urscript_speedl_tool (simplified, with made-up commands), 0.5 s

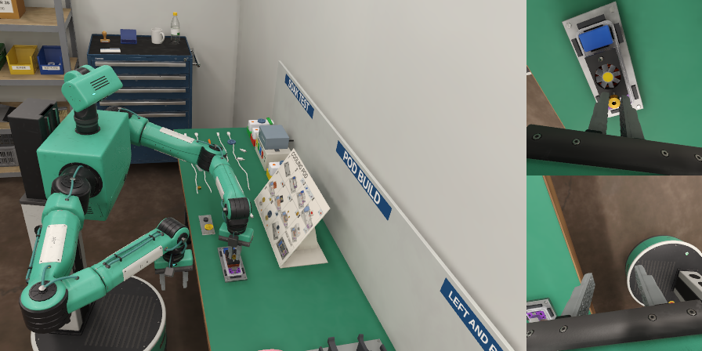R -178 1055 979, 1 100 0, -97 1 -23, 55. L 2 1097 1174, 0 100 0, 97 0 -24, 15. Base. Camera 1167, 5 54 84, 100 -10 0

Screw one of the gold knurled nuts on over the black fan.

right: speedl(in_tool([0.000, 0.000, 0.000, 0.00, 0.00, 0.00]), a=5)
right: rq_move(127)
left: speedl(in_tool([0.000, -0.002, 0.012, 0.00, 0.00, 0.00]), a=5)
left: rq_move(229)
set_base([0.000, 0.000, 0.000])
